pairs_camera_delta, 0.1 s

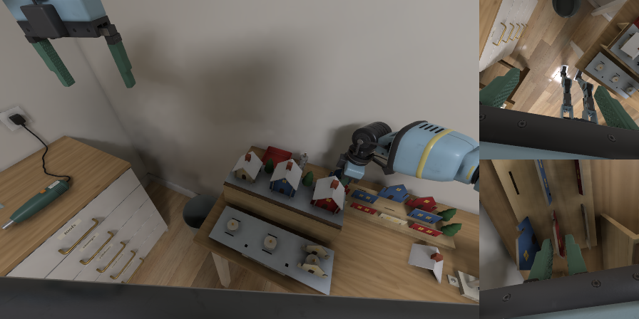R 359 80 671, 0 69 73, -43 66 -62, 19. L -266 -150 356, 0 69 73, 100 3 -3, 110. Base. Camera 1414, 0 -69 -72

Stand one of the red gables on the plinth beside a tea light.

R: position x=+0 y=+0 z=+0 grip=-19 | L: position x=+0 y=+0 z=+0 | base forward=+0 left=+0 turn_left=+0.0
